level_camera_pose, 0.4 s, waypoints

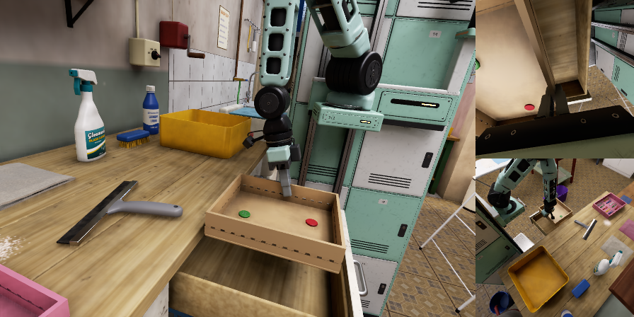R 152 269 586, 29 95 -9, 30 0 95, 5. Camera 1183, 3 32 95, 100 -10 0
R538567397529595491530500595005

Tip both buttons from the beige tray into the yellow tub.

R529547408521598497540495592000
